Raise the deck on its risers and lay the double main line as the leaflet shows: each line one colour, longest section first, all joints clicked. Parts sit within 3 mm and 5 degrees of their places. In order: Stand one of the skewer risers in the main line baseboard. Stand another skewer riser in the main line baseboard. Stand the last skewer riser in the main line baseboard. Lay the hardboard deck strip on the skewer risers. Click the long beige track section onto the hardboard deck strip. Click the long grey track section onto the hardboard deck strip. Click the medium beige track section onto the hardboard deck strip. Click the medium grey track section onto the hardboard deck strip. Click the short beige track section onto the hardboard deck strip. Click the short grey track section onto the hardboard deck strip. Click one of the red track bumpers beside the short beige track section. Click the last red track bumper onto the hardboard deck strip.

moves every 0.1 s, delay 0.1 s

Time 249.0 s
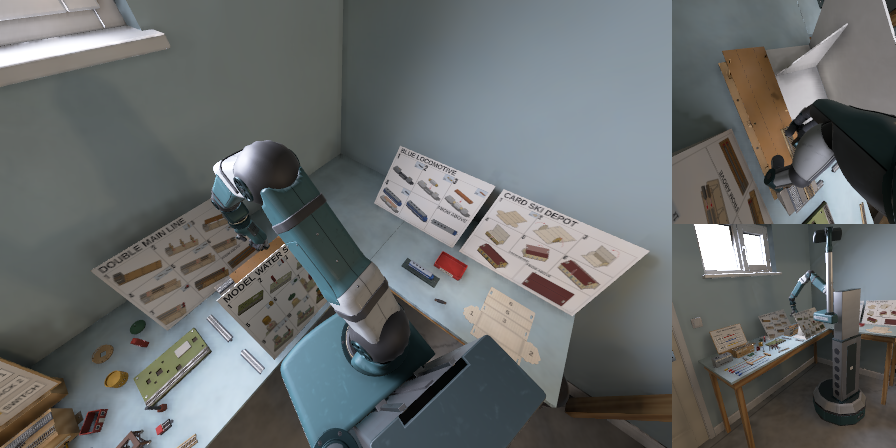C551 R422673365452587506584548474022t517521606i516573608m506544574e473556320

B500498486
R500500499 B500498493
hold
hold
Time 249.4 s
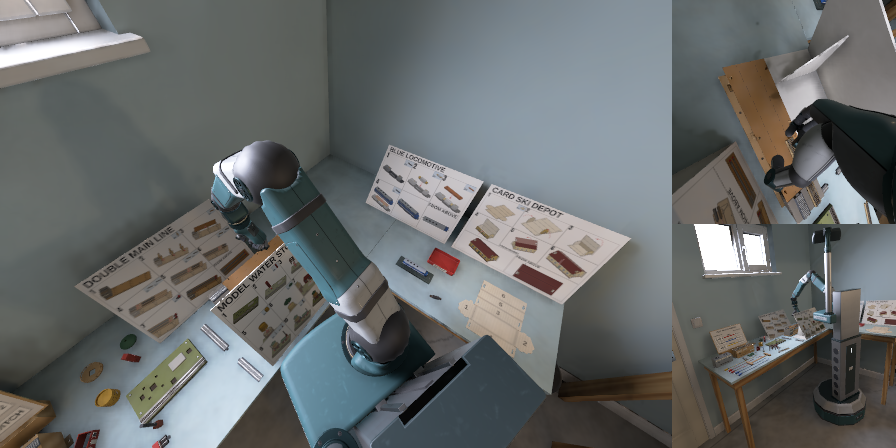C551 R422673365452587506584548474022t517521606i516573608m506544574e473556320

hold
hold
hold
R494493499499499499500t499497500i499503500 B500500500
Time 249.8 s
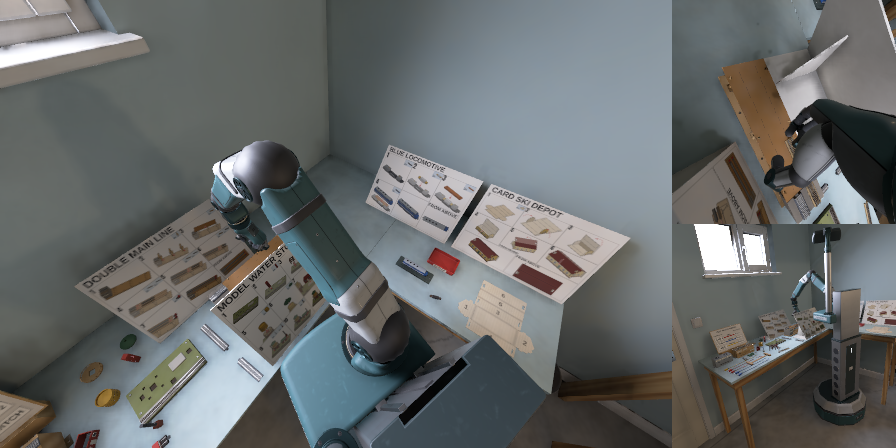C551 R422673365452587506584548474022t517521606i516573608m506544574e473556320

R485487498499498499500
R474486495498496497500i500503500
R465488490497493496500
R458491484496491495500
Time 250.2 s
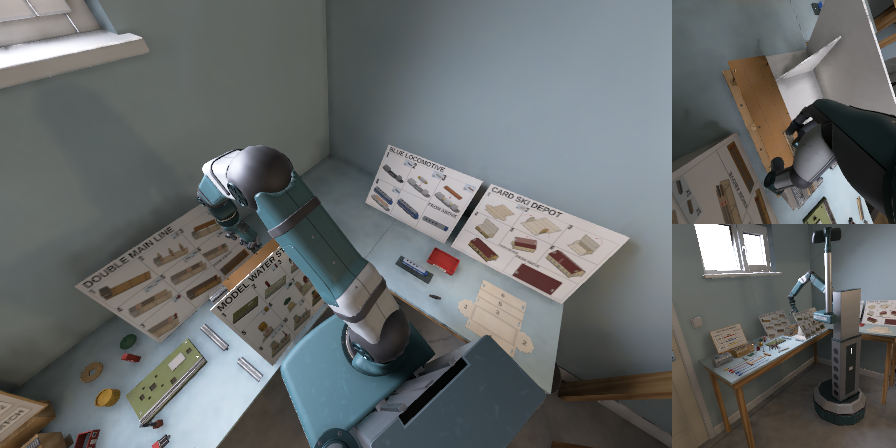C551 R412668362455589501587544478027t516518607i516576608m506544574e468559319

R456493478496491494500
R457495472496490493500
R461497467496490493500
R466499463496490493500
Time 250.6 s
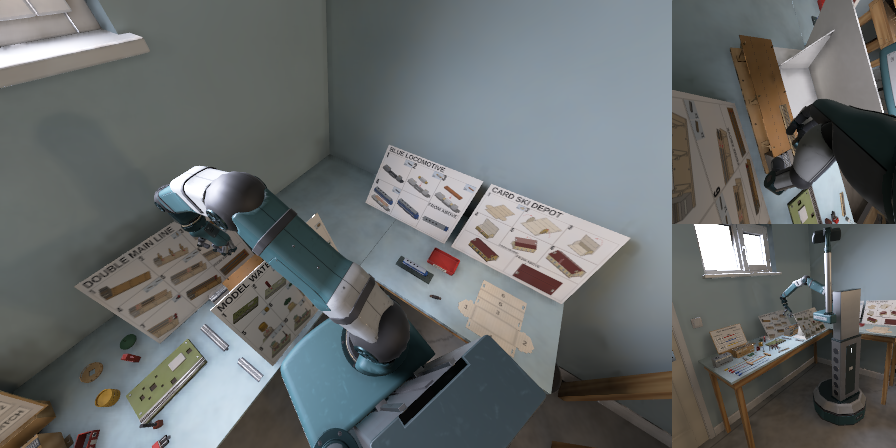C551 R396666352463593490593535487027t516518607i516576608m506544574e459568316

R471500459496489493500
R477503456496489493500
R482505454497490493500
R488507453497490492500
